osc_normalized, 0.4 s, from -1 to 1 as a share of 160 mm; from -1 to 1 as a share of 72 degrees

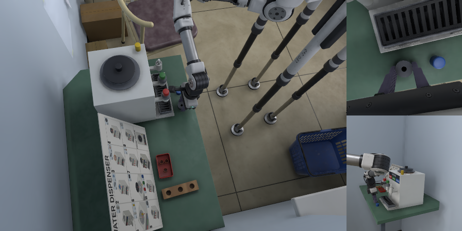R 631 144 17, 20 -3 -98, -10 -100 1, 35. Base. Camera 861 561 1121, -15 -32 -94, -95 30 5

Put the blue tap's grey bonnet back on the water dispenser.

[0.006, -0.064, 0.312, 0.000, 0.000, 0.000, 0.51, 0.000, 0.000, 0.000]
